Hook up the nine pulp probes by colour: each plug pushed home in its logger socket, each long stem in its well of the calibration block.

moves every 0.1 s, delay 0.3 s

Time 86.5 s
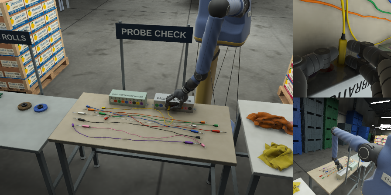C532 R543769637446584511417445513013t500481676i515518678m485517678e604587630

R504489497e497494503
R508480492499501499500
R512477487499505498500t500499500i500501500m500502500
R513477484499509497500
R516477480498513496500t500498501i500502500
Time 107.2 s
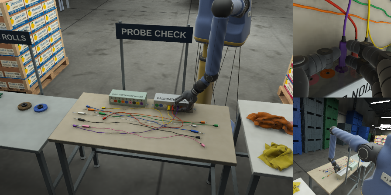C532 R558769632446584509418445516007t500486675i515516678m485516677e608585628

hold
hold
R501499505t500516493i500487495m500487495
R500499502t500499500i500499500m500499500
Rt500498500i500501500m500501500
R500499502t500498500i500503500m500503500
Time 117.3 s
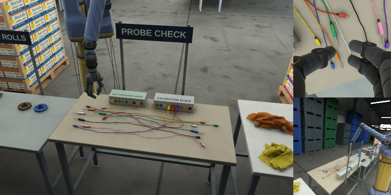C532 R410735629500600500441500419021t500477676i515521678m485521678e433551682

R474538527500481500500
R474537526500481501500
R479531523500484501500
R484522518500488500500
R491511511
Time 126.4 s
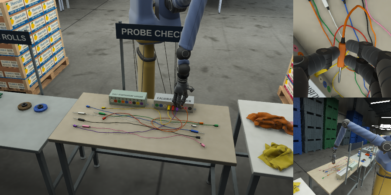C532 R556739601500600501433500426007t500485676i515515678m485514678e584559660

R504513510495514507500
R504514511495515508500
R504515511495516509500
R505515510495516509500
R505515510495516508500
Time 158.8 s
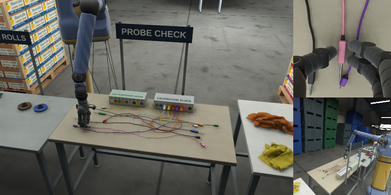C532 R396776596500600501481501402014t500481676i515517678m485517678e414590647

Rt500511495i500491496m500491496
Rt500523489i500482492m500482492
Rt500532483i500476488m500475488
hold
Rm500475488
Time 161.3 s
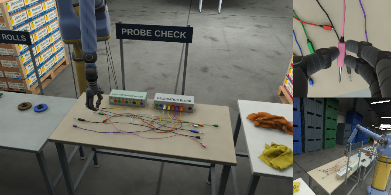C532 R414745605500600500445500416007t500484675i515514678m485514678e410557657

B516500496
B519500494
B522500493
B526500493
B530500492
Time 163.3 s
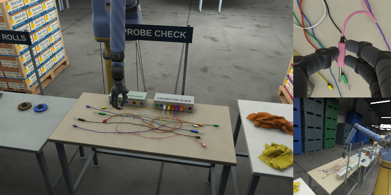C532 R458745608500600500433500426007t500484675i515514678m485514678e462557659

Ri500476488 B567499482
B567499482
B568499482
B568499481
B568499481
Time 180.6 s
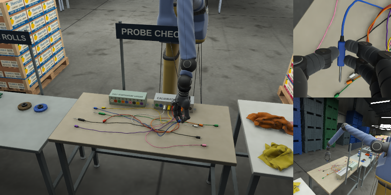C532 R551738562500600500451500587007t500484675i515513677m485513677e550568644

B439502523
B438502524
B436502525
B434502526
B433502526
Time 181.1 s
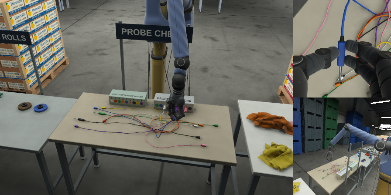C532 R543738568500600500443500582007t500484675i515513677m485513677e535568649

B432502526
B431502527
B430502527
B430502527
B430502527
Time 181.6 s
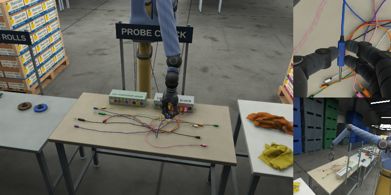C532 R534738573500600500435500576007t500484675i515513677m485513677e518568652

B429502527
B429502527
B430502528
B430503527
B431503527
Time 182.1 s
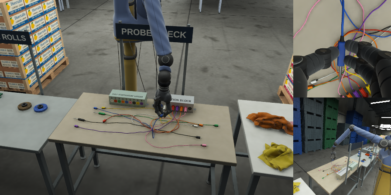C532 R523738577500600500428500569007t500484675i515513677m485513677e499568654

B432502527
B433502526
B434502525
B435502525
B437502524
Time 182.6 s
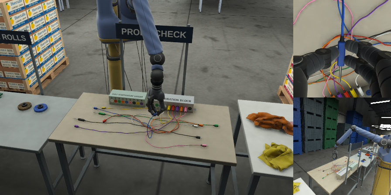C532 R513738580500600500421500561007t500484675i515513677m485513677e481568655

B438502524
B441502523
B443502522
B445502521
B448501521
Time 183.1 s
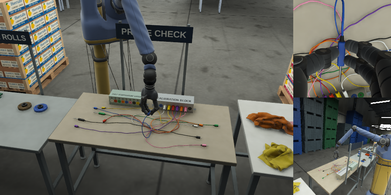C532 R503738582500600500416500554007t500484675i515513677m485513677e464568653

B451501519
B453502518
B456502517
B459502516
B462502515
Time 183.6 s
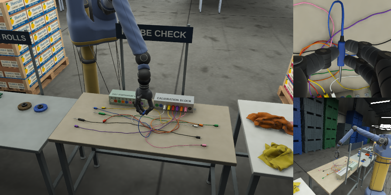C532 R494738583500600500412500547007t500484675i515513677m485513677e450568651

B465501514
B469501512
B472501510
B476501509
B480501508
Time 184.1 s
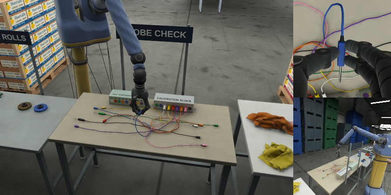C532 R489738583500600500410500543007t500484675i515513677m485513677e441568649

B483501507
B486501505
B490500504
Rt500529485i500476488 B495500502
hold
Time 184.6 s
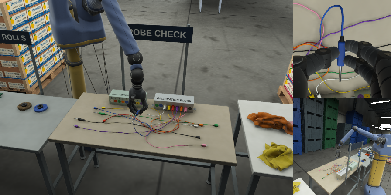C532 R485738583500600500408500540007t500484675i515513677m485513677e436568647

hold
hold
hold
hold
R500499502
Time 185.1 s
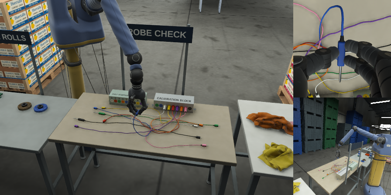C532 R485738583500600500408500540007t500483675i515513677m485513677e435568647

R506503511499499497500
R513507521498498494500
R519511531496497491500
R523514538496496489500
R525515540496496488500
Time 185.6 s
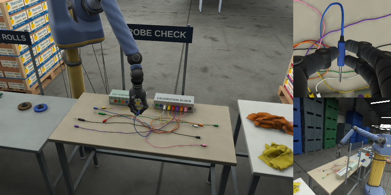C532 R488740587504600498408504538007t500483675i515513677m485513677e434567647

R525515539496496488500
R526516539496495487500
R525517539496495487500
R524520536496496488500
R523523532496496488500
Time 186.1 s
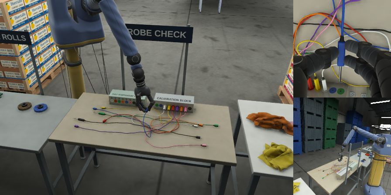C532 R503748607526596491408527530007t500483675i515513677m485513677e431569646

R522528527496496488500
R521530522497496488500
R516528515498496489500
R511522510498497492500
R505512505
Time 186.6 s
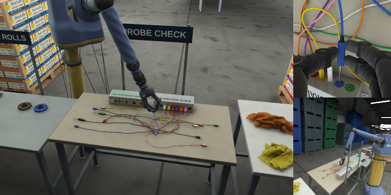C532 R517762623546588487415548520007t500483675i515513677m485513677e436583643

R500503502499500498500
hold
hold
hold
hold
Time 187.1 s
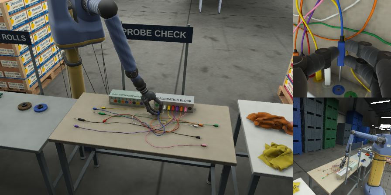C532 R520769626553584487418555517007t500483675i515513677m485513677e439590642

R499498499
R499498499
hold
hold
R501497508501499500500
R502496515e500505499
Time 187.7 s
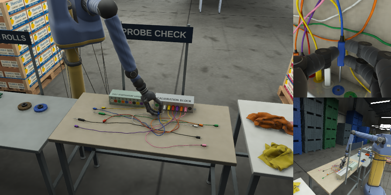C532 R520769625553584487418555517007t500483675i515513677m485513677e439590642

R502497514501500500500e498507498
R501498510e501507499
R501498508
R500498507
R500499505
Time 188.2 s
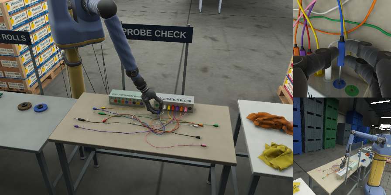C532 R521768630553584488418554518007t500483675i515513677m485513677e438590642

hold
hold
hold
hold
hold
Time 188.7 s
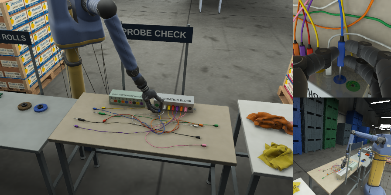C532 R522768632553584489418554518007t500483675i515513677m485513677e438590642

R499498502
hold
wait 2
R500498507
R501498513
R502499516
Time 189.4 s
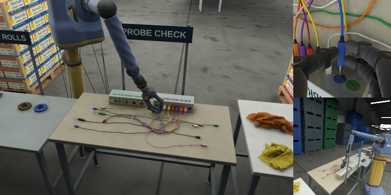C532 R522768633553584489418554518007t500483675i515513677m485513677e438590642

R503499517
R502498515
R501498512
R501499510
R501499511
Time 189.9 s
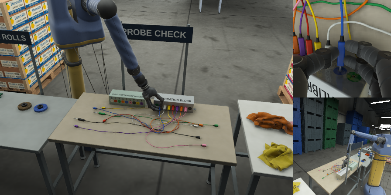C532 R523768639553584488418554518007t500483675i515513677m485513677e439590642

R500498510
R500499509
R500499509
Rt500530484i500477489
hold
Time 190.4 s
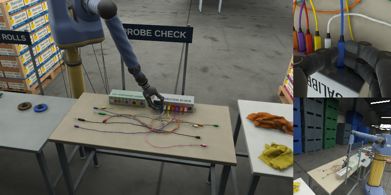C532 R523768641553584488418554518007t500483675i515513677m485513677e439591642

hold
R499499505t500516493i500488495m500487495
R499499502t500499500i500499500m500499500
R499499501t500498500i500501500m500501500
Rt500498500i500503500m500503500
Rt500497500i500504500m500504500
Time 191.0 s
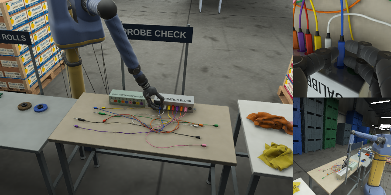C532 R523768641553584488418554518008t500482676i515513678m485514678e439590642

hold
Ri500502500m500503500
R498497500t500501500
R494488498m500502500
R488479495500499500500
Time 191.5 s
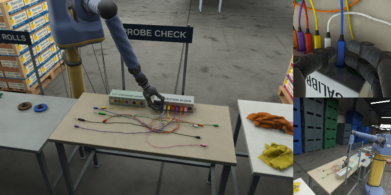C532 R523768642553584489418554518016t500478676i515517678m485517678e439591642

R482474493500495501500i500503500m500502500
R477474491500491503500t500499500m500502500
R471475490501486505500t500498500i500503500e487475503
R467477489501483506500
R464482491499482507500
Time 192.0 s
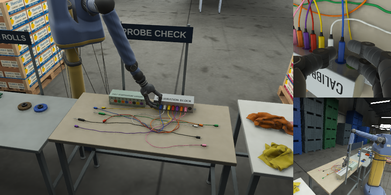C532 R516759638552585492416553512017t500479676i515519678m485520678e434580643

R461488494498482507500m500501500
R459496497497482506500
R457501499496482506500
R457504500496482506500
R456504500496482506500
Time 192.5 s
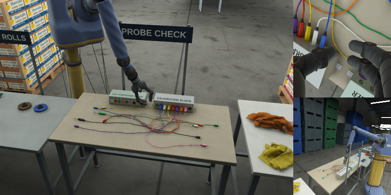C532 R496752635542591505411542482021t500478676i515521678m485521678e431566646

R456504501496482506500e506502501
R456504501496482506500
R456504500495482506500
R456505501495482506500
R457505502496482506500
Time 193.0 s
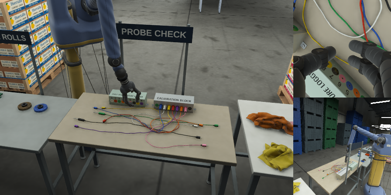C532 R473755635530595509419530449021t500478676i515521678m485521678e434563648

R457505501496482506500
R456504500495482506500
R456504501495482506500
R456504502495483506500e508510499
R456505502495483506500
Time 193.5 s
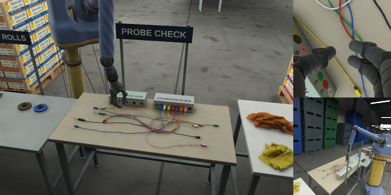C532 R449758634516598508439517422021t500478676i515521678m485521678e440564650

R457505501496482506500
R458505501496483506500
R465503501496486505500
R473502502497489504500
R485500502498494503500
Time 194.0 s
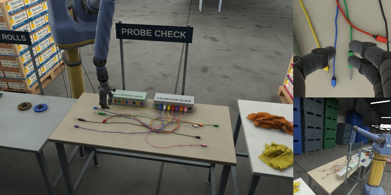C532 R425761635504600503467504406021t500478676i515521678m485521678e444568650

R494499501
hold
R500499501500500500500
R500501500
R501512499500502500500
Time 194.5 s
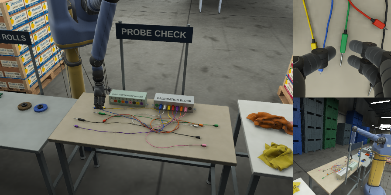C532 R417762635500600500477500403021t500478676i515521678m485521678e446570650

R501522498500505500500
R500525498500505500500
R500521498t500503500i500496500m500497500
R499517500m500496500
R499514501499501500500i500495500
R499508502t500503500i500495500m500496500
